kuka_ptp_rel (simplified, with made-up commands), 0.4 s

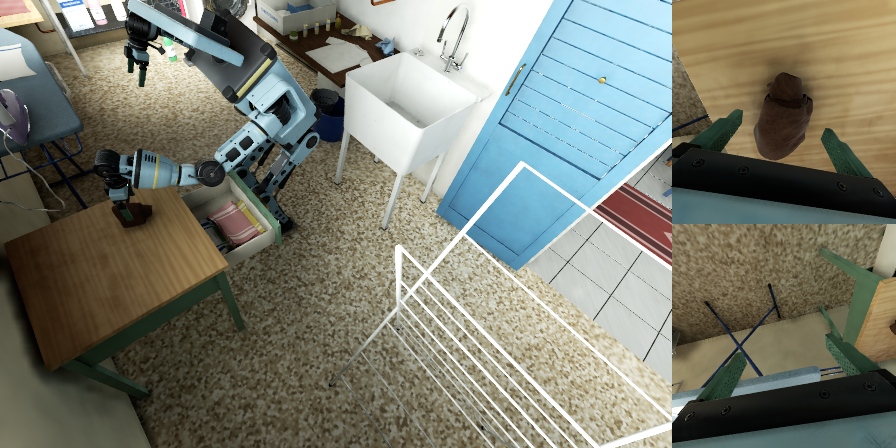R joints 117 76 -52 140 91 -100 62, 406 -316 962, 41 0 -91, 0 100 0, 110. L joints 97 7 -31 60 34 -110 2, 672 171 787, 5 -2 -100, 38 93 0, 110. Torso joints 292. Base. Camera 640 1185 1806, -43 -40 -81, -77 63 10

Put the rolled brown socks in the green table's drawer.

L: PTP_REL {A1 -2.12, A2 0.10, A3 -0.43, A4 -1.00, A5 -0.62, A6 2.90, A7 -0.87}
